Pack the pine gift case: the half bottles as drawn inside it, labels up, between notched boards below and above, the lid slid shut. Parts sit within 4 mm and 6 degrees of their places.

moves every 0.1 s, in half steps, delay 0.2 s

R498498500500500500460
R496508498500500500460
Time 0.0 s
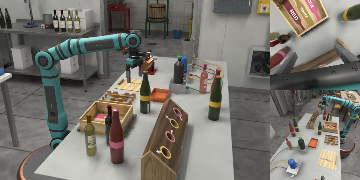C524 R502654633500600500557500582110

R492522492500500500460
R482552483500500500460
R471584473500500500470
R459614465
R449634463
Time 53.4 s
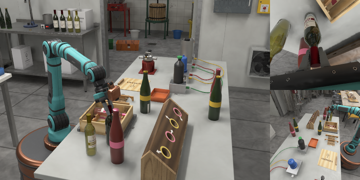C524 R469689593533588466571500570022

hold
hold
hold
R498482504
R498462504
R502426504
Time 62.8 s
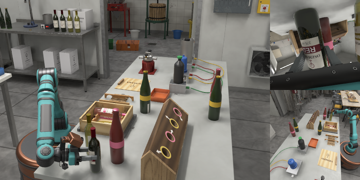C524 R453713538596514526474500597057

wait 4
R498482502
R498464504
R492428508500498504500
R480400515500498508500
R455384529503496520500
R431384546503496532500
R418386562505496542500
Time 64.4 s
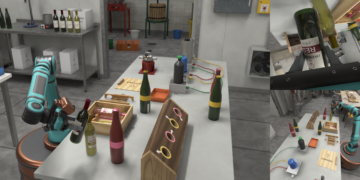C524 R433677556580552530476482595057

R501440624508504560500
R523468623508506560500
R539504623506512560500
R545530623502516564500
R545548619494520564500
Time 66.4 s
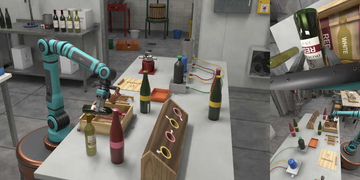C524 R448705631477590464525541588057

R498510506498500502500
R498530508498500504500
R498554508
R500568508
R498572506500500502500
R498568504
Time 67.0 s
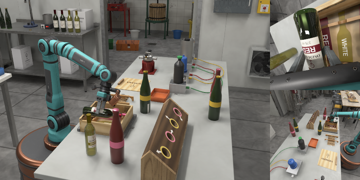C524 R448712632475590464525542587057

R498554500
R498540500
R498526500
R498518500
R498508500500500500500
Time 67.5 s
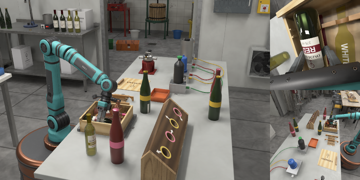C524 R447726631474590464524542587057

hold
hold
R498502502500500500510
R498502502500500500504
R498500502
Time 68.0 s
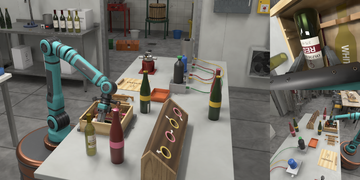C524 R447728631475590464524542587060

R500486506
R502470512
R505444522
R507424526
R507406518500502500500
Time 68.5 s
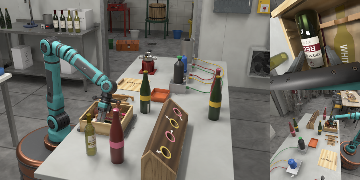C524 R448724633475590464524542588061

R506398502502508498500
R507396468504524490500
R510400436506540484500
R511410408505554480500
R509418394507560478500
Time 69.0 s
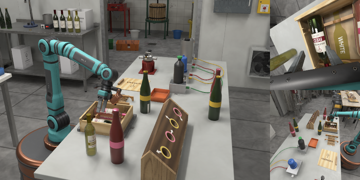C524 R450703630475592469537539585061

R503428386507564476500
R499432382507564476523
R491436378507564476500
R487438376507564476500
R476440373509564476500
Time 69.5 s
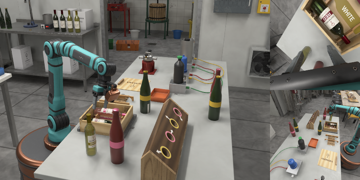C524 R451686605482597486577523559084

R470440375509562476500
R465446383509556478500
R463452399507550482500
R468464425506536486500
R477476451502524492500
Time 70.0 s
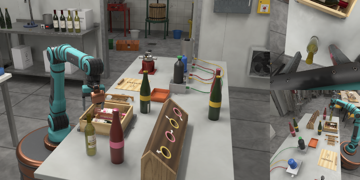C524 R445674579496600499598504519084

R487486476500512496500
hold
hold
hold
R498508502
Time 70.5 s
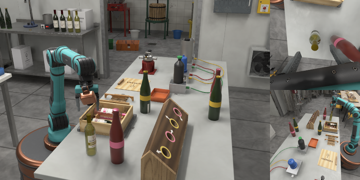C524 R442671572500600500600500508084

R498520504
R496540504
R496556504
R498562502
R498560502
R498546504
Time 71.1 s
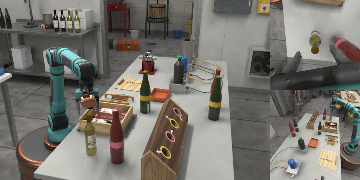C524 R442679572499600500600501508084

R498534504
R498518504
hold
hold
R498496502500500498460
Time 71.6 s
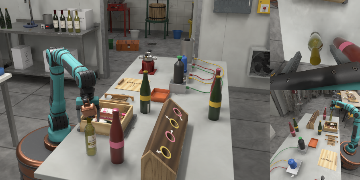C524 R442689572499600500600501508084

R498496502500500498460
R498496502500500500460
R500498502500500500460
R500498502500500500462
hold
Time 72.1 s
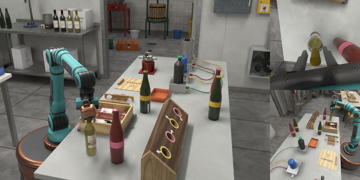C524 R442688572500600500600500508027

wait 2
R498482502
R498464502
R500438500500504500500
R502422498498512500500
R506426490498528500500
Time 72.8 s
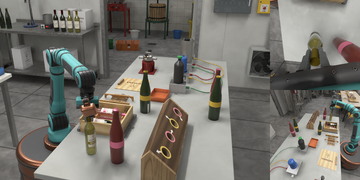C524 R442684572500600501600500507022

R510444484498542500500
R511466476500558500500
R515482472500566500500
R515490470500572500500
R515494470498574500500
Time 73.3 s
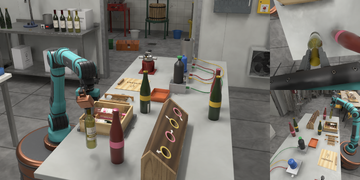C524 R444674567500600501597501474022

R515496470498574500500
R515496470498574500500
R515496472500572500500
R517498472500572500500
R515498472500574500500
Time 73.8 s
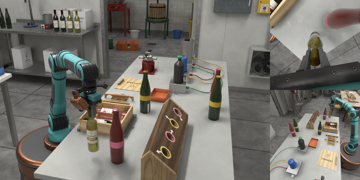C524 R448675560500600500567500426022

R515500472500574500500
R515500472500574500500
R515502472500572500500
R515508472500572500500
R513516474498568500500
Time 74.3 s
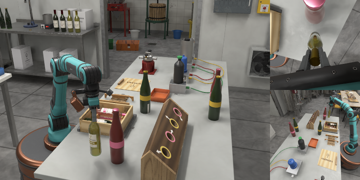C524 R452676553500600500516500401022

R509530480500558500500
R508542486500542500500
R504544494500524500500
R500540498500510500500
R498526504
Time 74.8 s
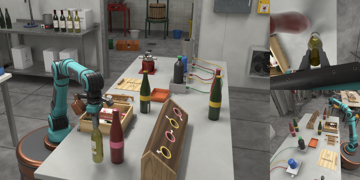C524 R455685548500600500476500403022

R498516504
hold
hold
hold
R498494502
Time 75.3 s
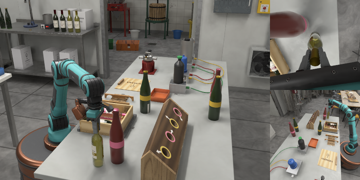C524 R455688548500600500475500403022

hold
hold
hold
R498492502
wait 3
R498496504500500500536
hold
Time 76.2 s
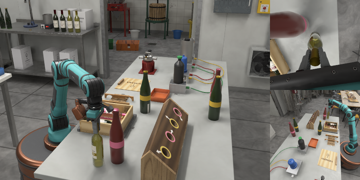C524 R455688548500600500475500403022

hold
hold
R500496502
R498486502
R498466502
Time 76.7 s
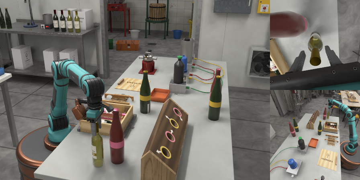C524 R455688548500600500475500403058

R498428502
R498398502
R494388498502494494500
R488404494506486486500
R478432487511474474500
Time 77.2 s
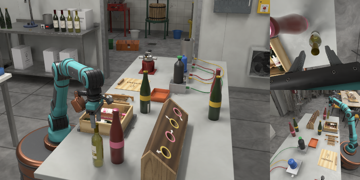C524 R455673548501600500476501403058

R472462483515464464500
R471494481517456456500
R474516483517452450526
R480540487516452446500
R482556487516456442500
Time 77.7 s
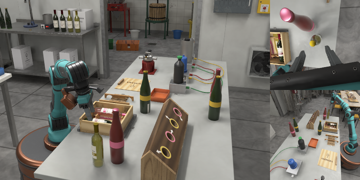C524 R450666544525596514505514401061

R484574490516462438500
R484584492514468436500
R484596496512476432500
R482604501512484430500
R478608503510494432500
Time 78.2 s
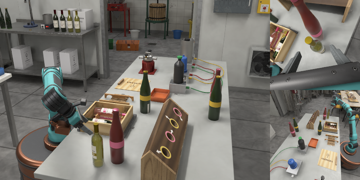C524 R446683541559572537541513410084

R478602507508502440500
R482580507505506456500
R486552506503508472500
R492526504502504486500
hold
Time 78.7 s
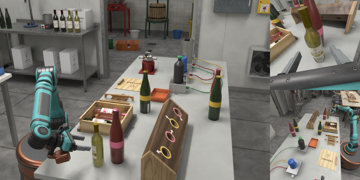C524 R443704542582539540544500410084

hold
hold
R500496504
R506502508500502500500
R516510514500504500500
R531520519500506500500
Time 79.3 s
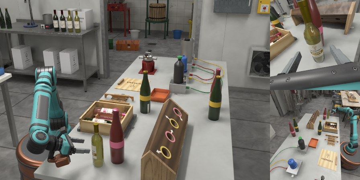C524 R442705542584537540543500410084

R545528525500506500500
R551528527
R551526527
R541518521
R530514517
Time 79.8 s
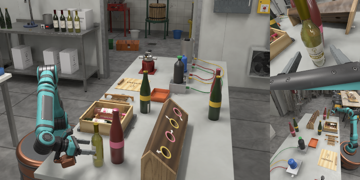C524 R451711546585537537540500408084

R516506510
hold
hold
R498496502498502500460
R498496502498502500460
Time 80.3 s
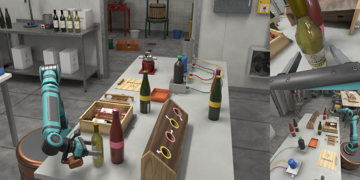C524 R456714549585537537540500408084

R498496504500500500460
R500496502500500500460
R500496502500500500490
R500498502500500500490
R498498502500500500490
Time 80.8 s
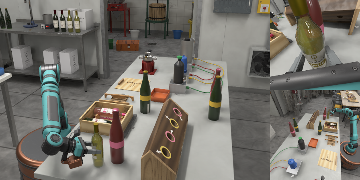C524 R456714549585538536539499408057

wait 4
R500482502
R500464504
R500428516490496500500
R499402532478490501500
R498396554462482501500
R498408574448476503500
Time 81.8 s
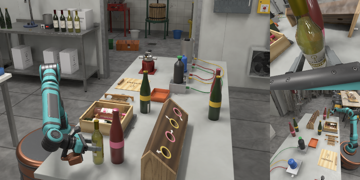C524 R456705550584540536542495409057

R500428586440470504500
R501440592436468504500
R501450592438464504500
R503456594440464504500
R505464596442460506500
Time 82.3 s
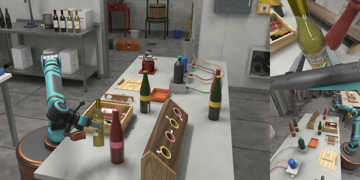C524 R456690568575558532560460431057

R509470598442460506500
R509478598442456508500
R509482598444456508500
R509486596446454508500
R509492596448452507500
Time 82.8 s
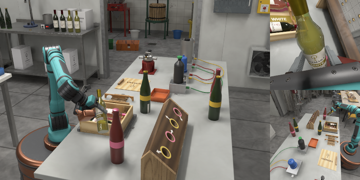C524 R458685589562575524578442477057

R509496596448450507500
R509500596450450507500
R509504596452448507500
R509508594452448507500
R509512594454446509500
